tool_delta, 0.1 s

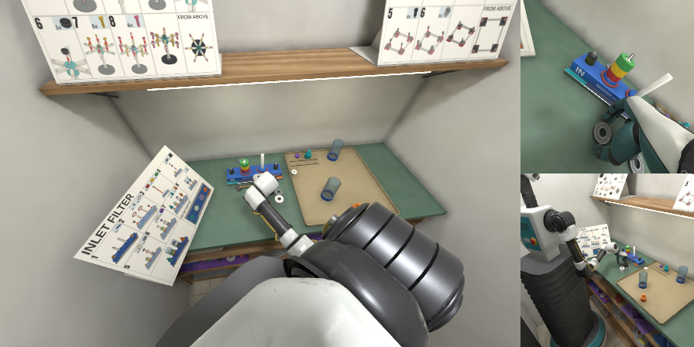R -10 701 475, 0 100 0, -17 0 99, 49, tips 15 15 125, 24 78 126, 7 79 125, -10 40 66, -21 39 59. Base. Head -38 50. Camera 720, 0 77 64, 100 0 0

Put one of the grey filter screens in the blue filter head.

R500500506500500500500t500500500i500500500m500500500r500500499l500500499 B500500500
